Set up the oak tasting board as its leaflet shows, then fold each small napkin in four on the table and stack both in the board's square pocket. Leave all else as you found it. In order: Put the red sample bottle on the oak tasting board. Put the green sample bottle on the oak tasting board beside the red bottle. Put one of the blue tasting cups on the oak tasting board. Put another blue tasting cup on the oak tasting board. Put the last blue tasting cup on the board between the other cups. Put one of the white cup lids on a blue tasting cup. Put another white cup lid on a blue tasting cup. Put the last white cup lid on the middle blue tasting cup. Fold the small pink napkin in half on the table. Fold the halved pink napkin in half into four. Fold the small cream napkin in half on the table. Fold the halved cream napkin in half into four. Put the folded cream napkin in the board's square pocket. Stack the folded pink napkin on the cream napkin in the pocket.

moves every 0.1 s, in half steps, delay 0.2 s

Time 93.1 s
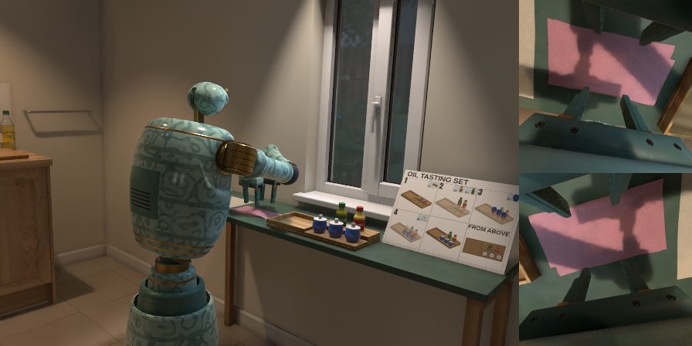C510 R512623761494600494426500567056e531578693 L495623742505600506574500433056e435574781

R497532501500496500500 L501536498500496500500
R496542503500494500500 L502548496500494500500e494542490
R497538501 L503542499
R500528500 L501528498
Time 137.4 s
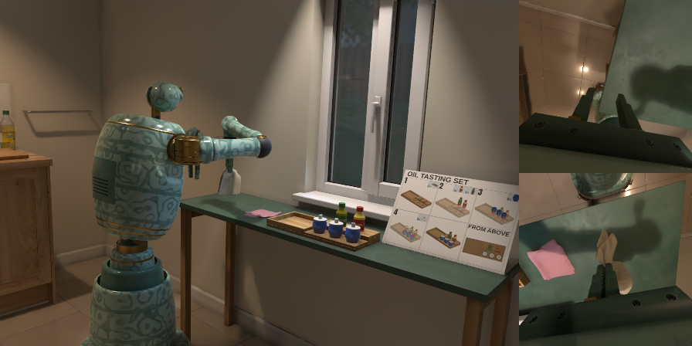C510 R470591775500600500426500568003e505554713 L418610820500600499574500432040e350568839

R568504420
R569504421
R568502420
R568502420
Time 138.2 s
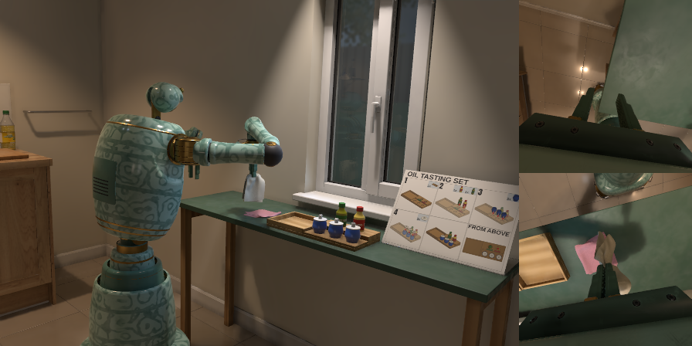C510 R499592742500600500426500568003e513558673 L418611820500600499574500432040e350568839

R569504421
R568506423
R566510423
R562524431
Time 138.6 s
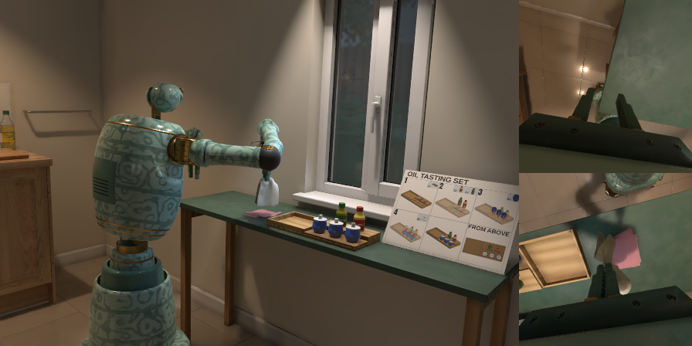C510 R514593726500600500426500568003e509559656 L418610820500600500574500432040e350568839

R559536438
R556544443
R553544448
R549544451
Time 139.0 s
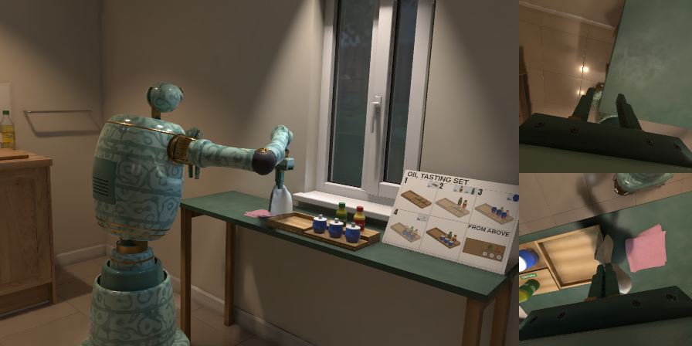C510 R527600713499600499426500568003e505560645 L418610820500600500574500432040e350568839

R547544452
R545544456
R540544460
R536548464
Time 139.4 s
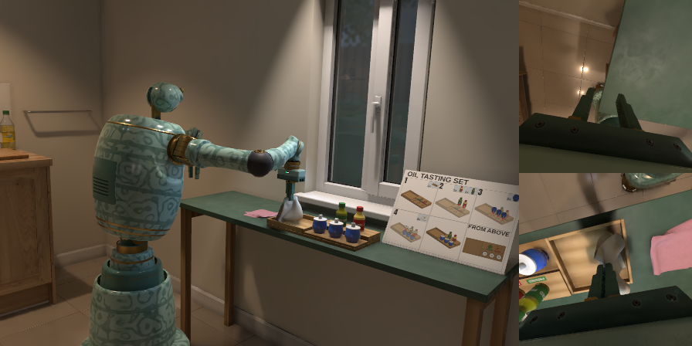C510 R537610703500600499426500568003e502561640 L418610820500600500574500432040e350568839

R531550469
R531550471
R529550470
R525546472501500498500
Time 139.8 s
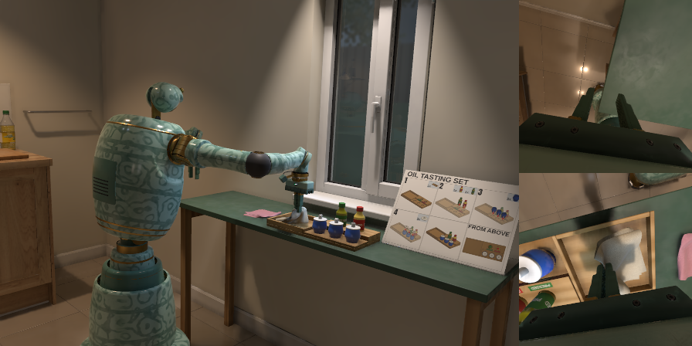C510 R544619697500600499426500568003e501561639 L418610820500600500574500432040e350568839

R522540478
R517528484
R509516491501500498512
R503510495
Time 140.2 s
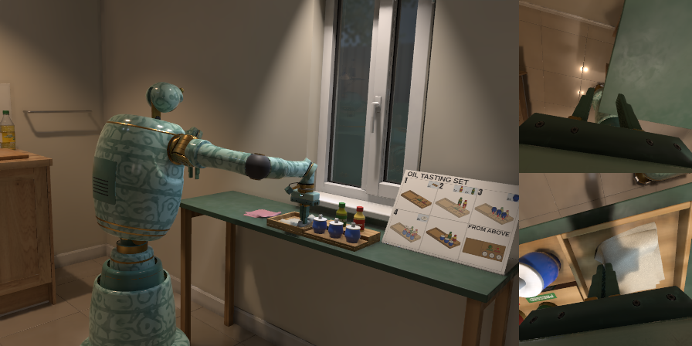C510 R550629691500600500426500568003e501563639 L418610820500600500574500432040e350568839

hold
hold
hold
hold
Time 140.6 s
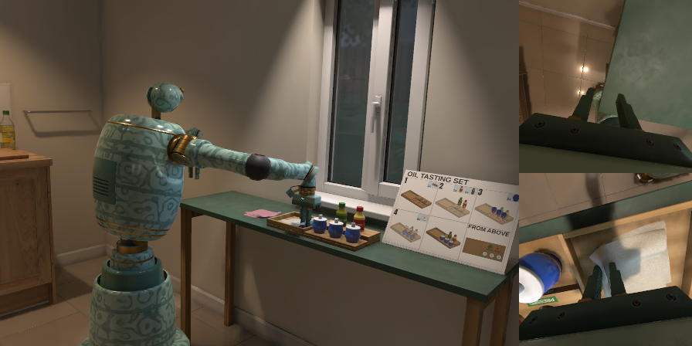C510 R551631691501600500426500568015e501564638 L418610820500600500574500432040e350568839

hold
R502490496500500500503
R505480494500500500506
R506464492
R502450496500500500504
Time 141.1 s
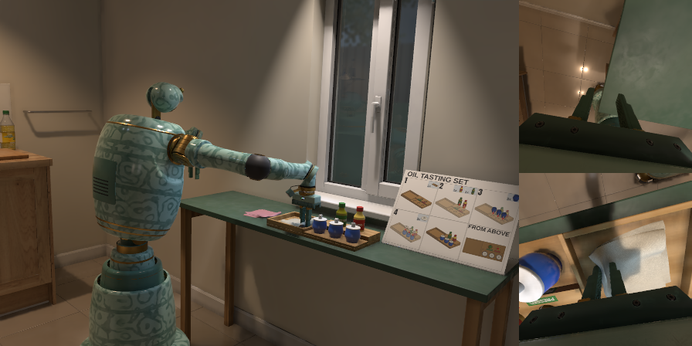C510 R551629690501600500426500568021e501563638 L418610820500600500574500432040e350568839

R486442515
R467446539
R452468563
R444492579499498502504
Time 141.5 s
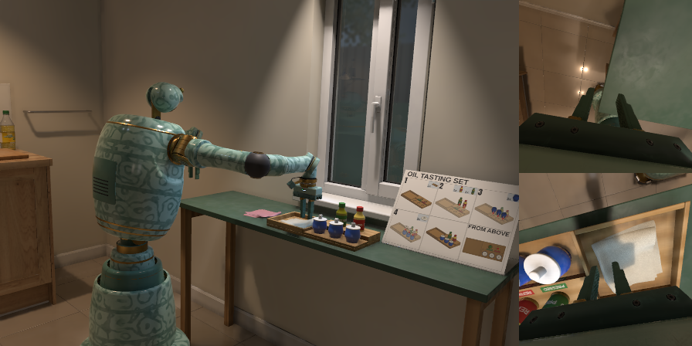C510 R550619692501600500426500568025e501561638 L418610820500600500574500432040e350568839

R443506586499496502500
R443510586
R443510586500498500500
R442510587500498500504
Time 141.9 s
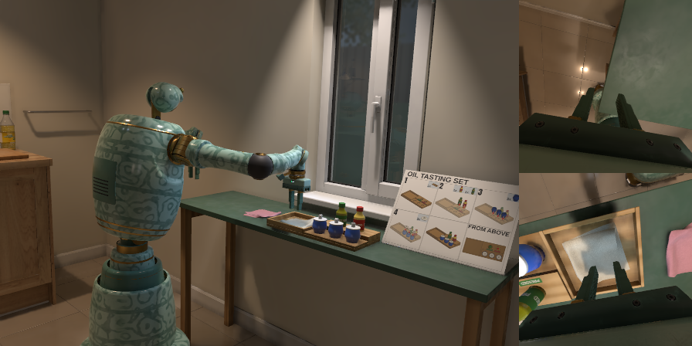C510 R538617708501600500425501566029e504565645 L418611820500600500574500432040e350568839

R443510586500496500500
R447510583
R453508570
R462506557502498501500
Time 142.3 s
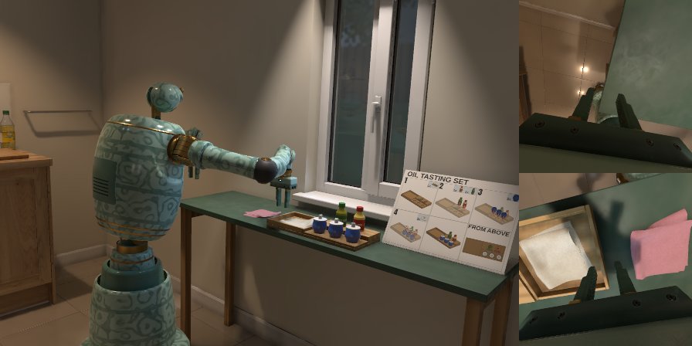C510 R527619724501600499424501565033e508570655 L418610820500600500574500432040e350568839

R475504537
R485500521500498500500
R493500510
R496500504
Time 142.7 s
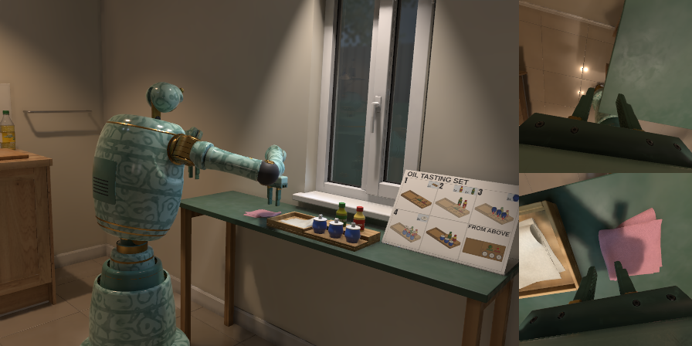C510 R519621737501600500423501564033e510573666 L418610820500600500574500432040e350568839

hold
hold
hold
R497506496502500501500
R496514494503502504500
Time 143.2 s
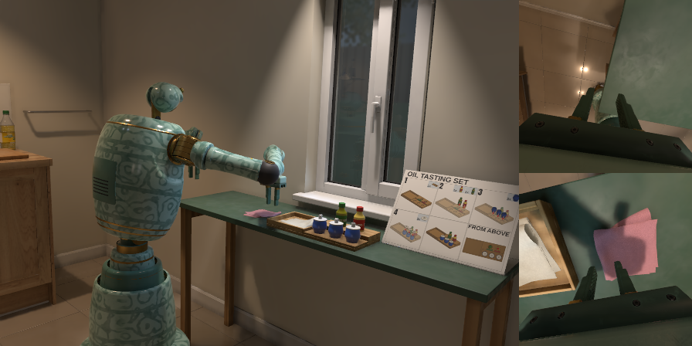C510 R518621738501600499423501564033e510573666 L418610820500600500574500432040e350568839

R494524486505502507500
R491536482509502509500
R491544482508502506500
R493544487504502504500
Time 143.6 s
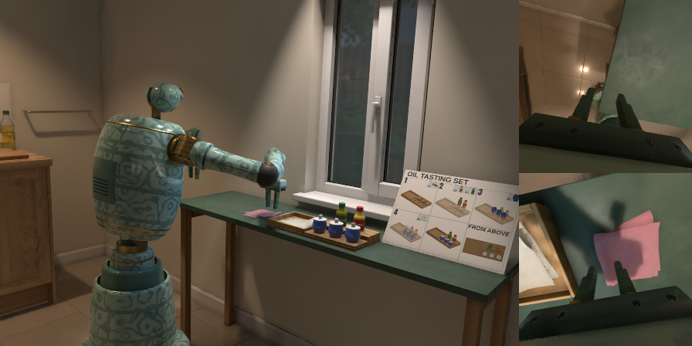C510 R517625736497600502424496565033e509574664 L418611820500600500574500432040e350568839

R496534494503502504500
R499522497
hold
R498502499
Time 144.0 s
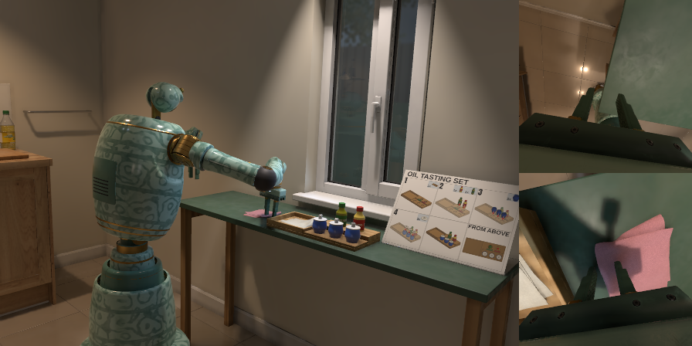C510 R516634734493600505425491566033e507578659 L418610820500600500574500432040e350568839

hold
hold
R496502503500500500493
R493502505500500500485
R489502508
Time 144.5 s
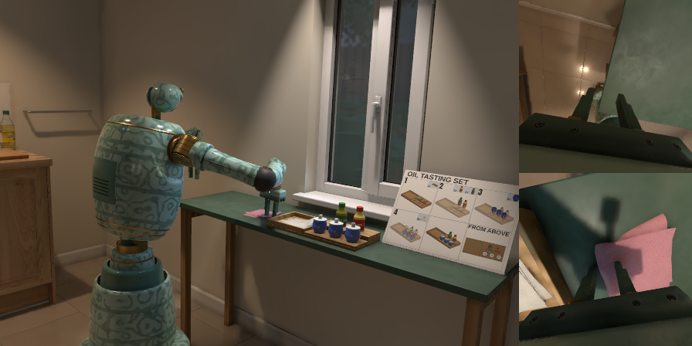C510 R516634734494600505425492566032e507578659 L418610820500600500574500432040e350568839

R490502506500500500495
R493500505
R494498504500500500494
R493496505500500500494
